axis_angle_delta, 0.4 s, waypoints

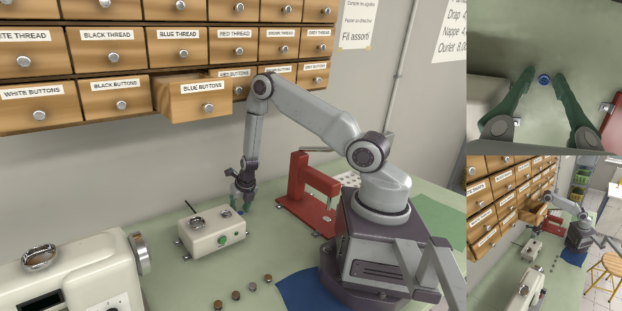R 376 -200 18, 18 -22 -96, -77 -64 0, 34. Camera 207 621 610, 21 -88 -42, -97 -23 1

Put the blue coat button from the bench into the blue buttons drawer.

position: 0.1 -0.1 -0.4; rotation: 0.74 0.67 0.00 1.1; gripper: 1.7
